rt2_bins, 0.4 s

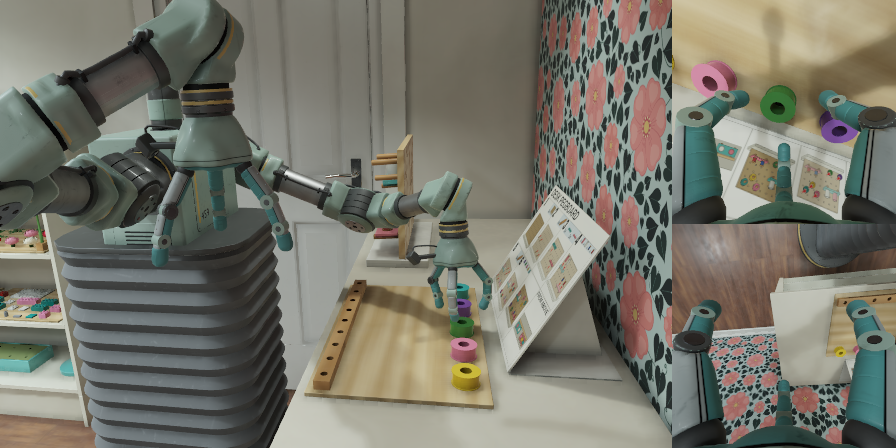R 304 -411 351, 0 0 -100, 57 82 0, 142, tips 0 -82 147, 71 41 147, -71 41 147. L 607 46 63, 7 -12 -99, -75 65 -13, 88, tips 0 52 146, 45 -26 146, -45 -26 146. Base. Camera 568 -989 530, -20 94 -26, 98 19 -5

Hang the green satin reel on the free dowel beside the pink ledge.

0 128 128 128 128 128 128 0 128 128 128 128 128 128 128 128 128 131 121 124 142 138 121 98 128 128 128 128 128 128 128 128 128 128 128 128
